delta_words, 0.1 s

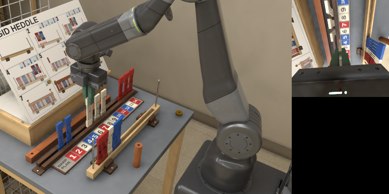R -128 641 866, 0 100 0, 86 0 -51, 7. Base. Camera 801, 5 58 81, 100 -9 0

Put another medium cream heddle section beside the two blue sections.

R right 46 up 1 near 16 tipaway 0 close 7 B500500500
